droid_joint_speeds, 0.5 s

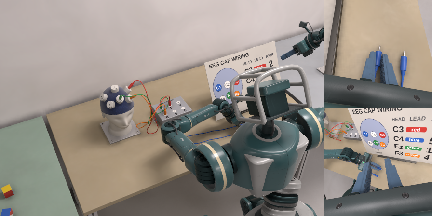R joints 133 87 -83 105 -60 93 11, 370 -369 1124, 53 45 -71, 42 -87 -24, 27. L joints 75 2 -90 83 -84 46 -31, 385 -215 776, -15 -70 -70, -98 21 -1, 11. Torso joints 248. Base. Camera -714 753 2116, 69 -32 -66, -45 -89 -3

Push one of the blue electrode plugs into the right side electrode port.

[0.00, 0.00, 0.00, 0.00, 0.00, 0.00, 0.00, 0.75, 0.33, 0.29, -0.01, 0.50, -0.27, 0.01, 0.54, 1.00, 0.000, 0.000, 0.000, 0.000]
